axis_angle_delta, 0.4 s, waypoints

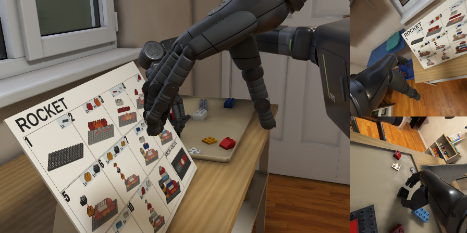R 513 -194 41, 0 0 -100, -54 84 0, 43, tips 15 18 124, 24 76 125, 6 76 126, -10 40 66, -22 39 60. L 399 423 279, 0 0 -100, -100 0 0, 96, tips 15 12 123, 21 -106 124, 4 -106 125, -13 -107 122, -28 -104 102. Base. Camera 400 788 406, 10 -94 -32, -99 -10 -3

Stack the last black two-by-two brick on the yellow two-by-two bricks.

right position: 0.0 0.1 -1.7; rotation: -0.41 0.32 0.86 0.4; gripper: 3.1; thumb: 0.0 0.5 0.0; index: 0.0 -0.7 0.0; middle: 0.0 -0.7 0.0; ring: 0.0 0.1 0.0; little: 0.0 0.0 0.0
left position: 0.0 0.0 0.0; rotation: 0.68 -0.73 -0.06 0.1
base: 0.0 0.0 0.0
